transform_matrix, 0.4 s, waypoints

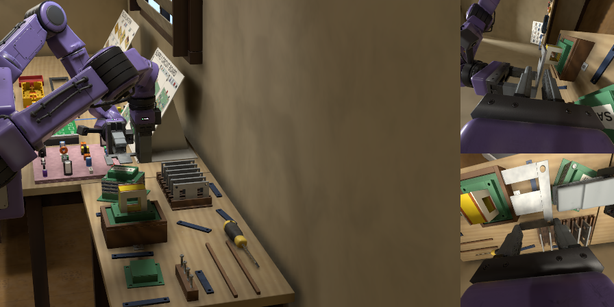R 435 140 932, 1 0 -100, 1 100 0, 63. L 385 188 928, -2 -100 -1, 0 1 -100, 24. Base. Camera 120 -1618 1591, 28 90 -35, 96 -29 2
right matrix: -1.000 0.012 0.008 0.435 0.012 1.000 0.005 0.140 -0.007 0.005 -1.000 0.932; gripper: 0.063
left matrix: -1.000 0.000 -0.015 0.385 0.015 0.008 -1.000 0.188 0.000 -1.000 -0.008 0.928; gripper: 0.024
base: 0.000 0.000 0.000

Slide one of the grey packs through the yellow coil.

right matrix: -1.000 0.011 -0.005 0.431 0.011 1.000 -0.004 0.083 0.005 -0.004 -1.000 0.879; gripper: 0.053
left matrix: -1.000 0.011 -0.012 0.427 0.016 0.410 -0.912 0.250 -0.005 -0.912 -0.410 0.920; gripper: 0.020
